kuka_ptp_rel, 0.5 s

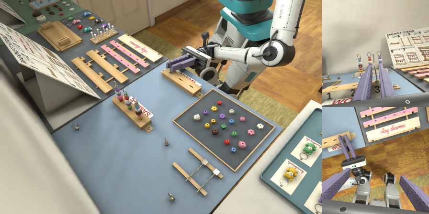R joints 105 0 -78 88 104 -102 90, 367 68 262, 0 0 -100, 0 -100 0, 128. L joints 17 33 -79 96 -78 -100 110, 458 239 49, 88 40 25, 41 -91 0, 16. Torso joints 346. Base. Camera 649 843 565, -13 -63 -77, -95 30 -8

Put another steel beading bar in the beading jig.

R: PTP_REL {A1 -0.01, A2 -0.06, A3 -0.03, A4 -0.06, A5 -0.02, A6 0.01, A7 -0.02}
L: PTP_REL {A1 -1.94, A2 7.98, A3 7.03, A4 21.99, A5 4.69, A6 2.36, A7 -14.34}
